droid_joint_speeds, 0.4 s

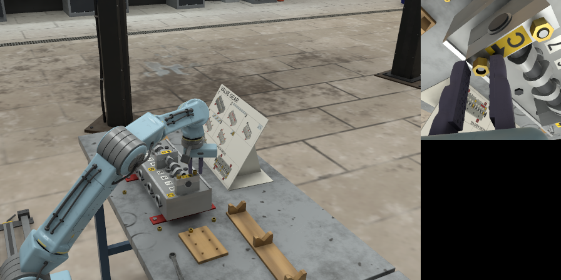R joints 2 38 42 70 -54 98 -59, 599 197 184, -1 -1 -100, -92 40 1, 20. Torso joints 438. Base. Camera 83 -1005 922, 39 81 -43, 90 -43 1

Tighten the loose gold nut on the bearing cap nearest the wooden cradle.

[0.18, 0.07, 0.30, 0.03, -0.22, 0.07, -1.83, 0.72, 0.002, 0.000, 0.000, 0.000]
